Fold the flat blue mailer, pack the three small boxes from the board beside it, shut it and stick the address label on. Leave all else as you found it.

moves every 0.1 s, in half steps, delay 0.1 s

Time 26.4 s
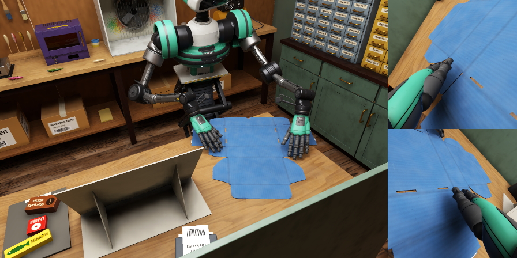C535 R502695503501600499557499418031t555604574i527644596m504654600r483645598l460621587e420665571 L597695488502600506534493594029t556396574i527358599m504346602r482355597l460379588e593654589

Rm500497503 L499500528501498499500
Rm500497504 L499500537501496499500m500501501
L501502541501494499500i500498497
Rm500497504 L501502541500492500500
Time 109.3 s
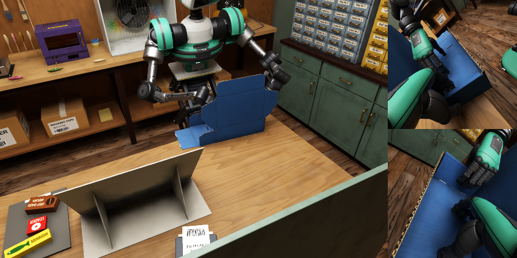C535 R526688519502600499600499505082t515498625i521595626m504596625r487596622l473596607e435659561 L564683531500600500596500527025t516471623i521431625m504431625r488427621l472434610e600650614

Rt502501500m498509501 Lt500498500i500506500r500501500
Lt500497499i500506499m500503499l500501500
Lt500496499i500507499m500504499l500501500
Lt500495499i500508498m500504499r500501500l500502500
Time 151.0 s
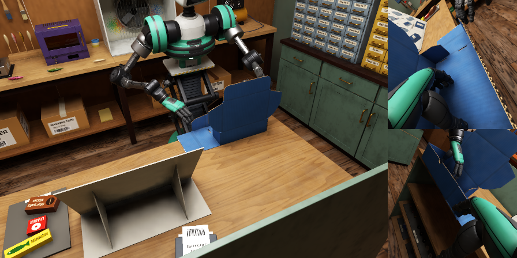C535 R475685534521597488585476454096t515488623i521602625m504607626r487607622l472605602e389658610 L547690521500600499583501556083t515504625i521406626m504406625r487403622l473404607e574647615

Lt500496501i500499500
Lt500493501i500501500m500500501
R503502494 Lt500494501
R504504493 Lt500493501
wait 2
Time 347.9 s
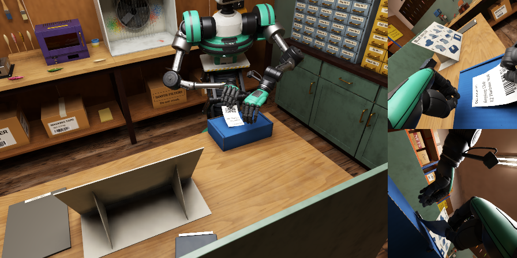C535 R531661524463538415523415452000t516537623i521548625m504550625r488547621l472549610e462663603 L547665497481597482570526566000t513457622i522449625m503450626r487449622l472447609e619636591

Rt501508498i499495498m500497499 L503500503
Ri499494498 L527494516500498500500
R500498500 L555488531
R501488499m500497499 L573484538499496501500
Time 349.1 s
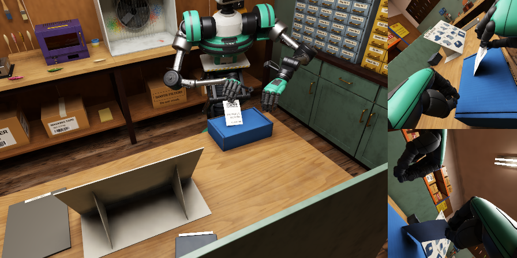C535 R533651520463538415523416452000t516537623i520548625m504549625r488547622l472549610e464662600 L570660510481596480568527569000t513457622i521449625m503450626r487449622l472447609e641638604

R501492499
hold
hold
R502492493500498497500e497492491
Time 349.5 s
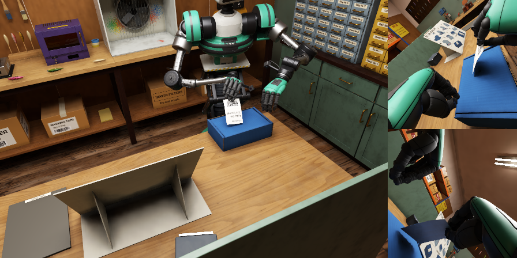C535 R533650520463538415523415452000t516537623i520548625m504549625r488547622l472549610e464662600 L570660510481596481568527568000t513457622i521449625m503450626r487449622l472447609e641638604

R503486483500494494500
R503490475502490493500 L500500500
R505498470503488489500
R503506472503486489500 Li500502500
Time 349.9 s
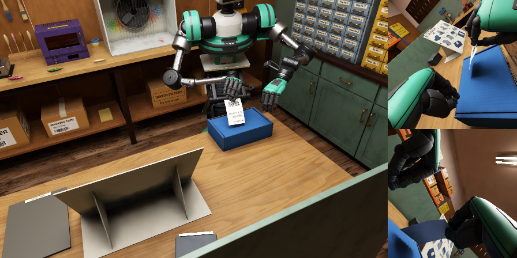C535 R534649515470541414521415452000t516537623i520548625m504549625r488547622l472549610e463660598 L570660510481596480568527568000t513457622i521449625m503450626r487449622l472447609e641638604

R503510477502488490500
R500516489502492493500 Li500503499
R499524501
R497526511
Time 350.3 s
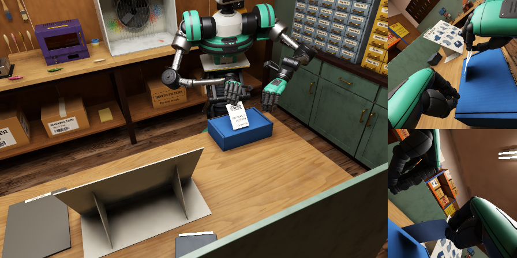C535 R535652512478544413520414452000t516537623i520548625m504549625r488547622l472549610e461659599 L570660510481596481568527568000t513457622i522450626m503450626r487449622l472447609e641638604

R494522517
R493522518
R493524518
R494524517
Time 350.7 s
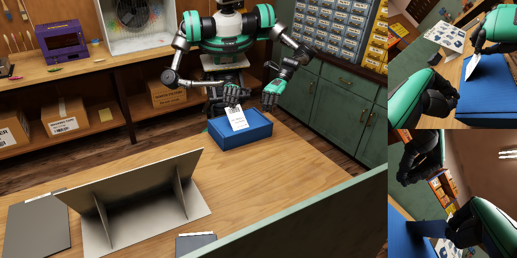C535 R534657515478543413520414452000t516537623i520548625m504549625r488547622l472549610e460661601 L570660510481596481568527568000t513457622i522450625m503450626r487449622l472447609e641638604

R494524517e490500507
R494524514
R494526511
R496528510
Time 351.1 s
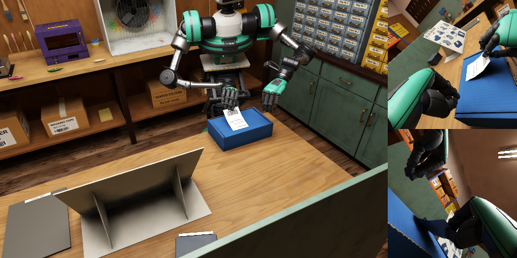C535 R532663518478543413520414452000t516537623i520548625m504549625r488547622l472549610e458661603 L570660510481596481568527568000t513457622i522450625m503450626r487449622l472447609e641638604

R498526510
R498518507
hold
hold
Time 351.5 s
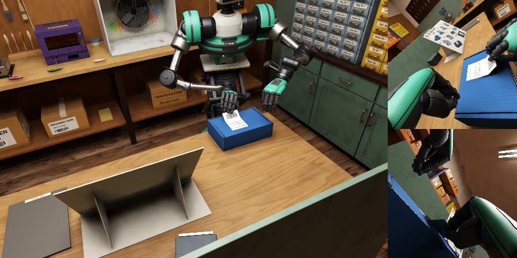C535 R532666520478543413520414452000t516537623i520548625m504549625r488547622l472549610e457662605 L570660510481596481568527568000t513457622i522450625m503450626r487449622l472447609e641638604

hold
R501498499 L466504491500502500500
R501498496 L434506480
R502500493 L416508476501504499500
L418508476501504499500
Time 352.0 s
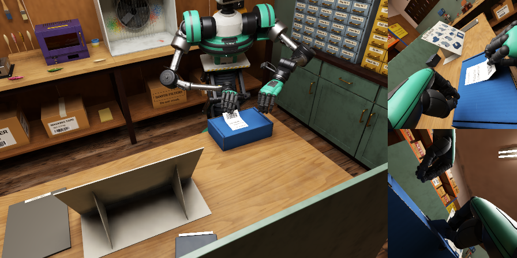C535 R532666519478543413520414452000t515537623i520548625m504549625r488547622l472549610e458662604 L561661508481596481568527568000t513457622i522450625m503450626r487449622l472447609e633638598

R501500496 L423512477500504500500
R501500499 L430516479500502500500
L444528482
L459536487
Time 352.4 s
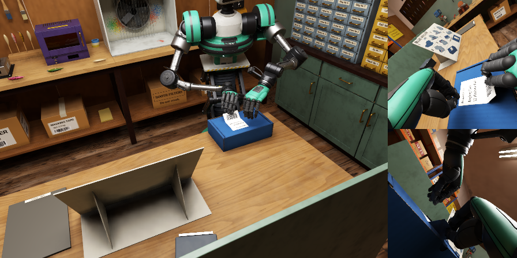C535 R532666518477543413520414452000t515537623i520548625m504550625r488547622l472549610e458662604 L547664503481597483570526566000t513457622i522450625m503450626r487449622l472447609e623638593

L477538494
L490530498
L497526500
L500524500
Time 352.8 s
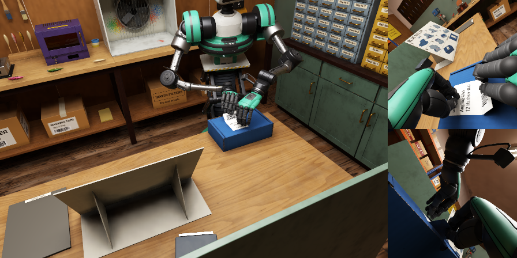C535 R532667518478543413520414452000t515537623i520548625m504550625r488547622l472549610e458662604 L541671501481597483570526566000t513457622i522450625m503450626r487449622l472447609e618640592

Lt501494498i499506498m501503498
Lt503481492i498513495m501506497
L501518499t505470484i497520491m501510495
Lt505470483i497520490m501510495
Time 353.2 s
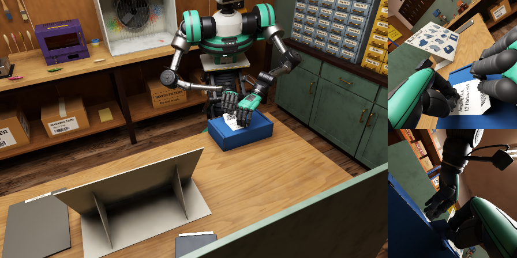C535 R532667519478543413520414452000t516537624i520548625m504550625r488547622l472549610e458662604 L541672501480596481570527566000t513454621i522451625m504450624r487449622l472447609e617641592

L503516500t506472484
Li498517491
L503518500
Li498517491
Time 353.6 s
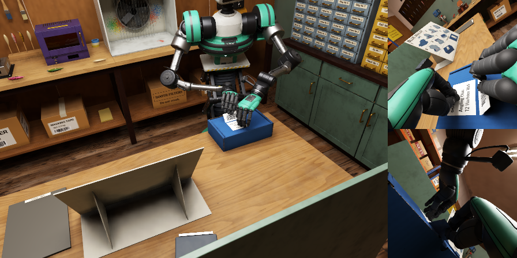C535 R532667519478543413520414452000t516537624i520547625m504550625r488547622l472549610e458662604 L541672501481596481570527566000t512451621i521453625m504449624r487449622l472447609e617641592

L501520501t507473485
Lt506474484i499517491m500510496
Lt505480489i499513494m500507497
Lt503488494i500508497m500505499
R500498500 Lt503497497i503503499m501502500
L503520497t502505500i504499500m500500502
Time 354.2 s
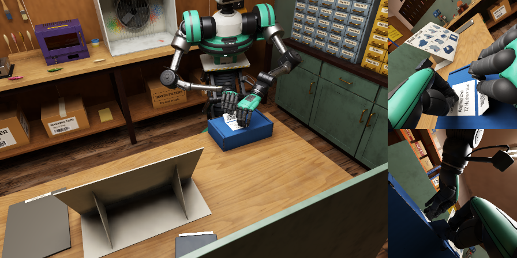C535 R532667519478543413520414452000t516537624i520547625m504550625r488547622l472549610e458662604 L541673502480596481570527566000t512452621i521451625m503449624r487449622l472447609e617641592

Lt500506501i501497501m500499503
R499500499t501509497m500496498 Lt500504501m499498503
Li501496501
Lt500503500m499497503
